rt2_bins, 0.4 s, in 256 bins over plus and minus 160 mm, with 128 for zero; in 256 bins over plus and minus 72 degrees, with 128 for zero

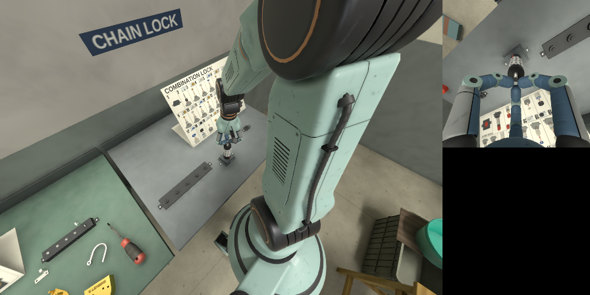R 289 -148 148, -1 0 -100, 89 45 -1, 8, tips 0 -13 132, 10 6 132, -10 5 132. Base. Camera 23 159 672, 41 -41 -82, -71 -71 0

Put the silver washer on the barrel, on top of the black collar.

0 128 128 115 127 127 128 255 128 128 128 128 128 128 128 128 128 128 128 128
